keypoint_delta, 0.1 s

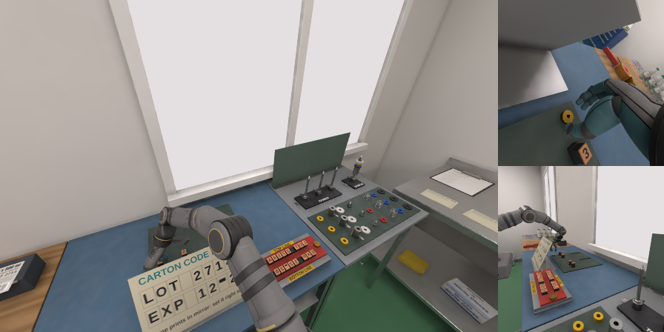R -326 680 371, 2 100 0, -59 1 -81, 37, tips 13 15 104, 18 64 105, 4 64 105. Base. Head -26 31. Camera 742, 0 52 85, 100 0 0

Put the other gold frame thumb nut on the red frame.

R491505493499501505495501497t500501500i500500500m500500500 B500500500
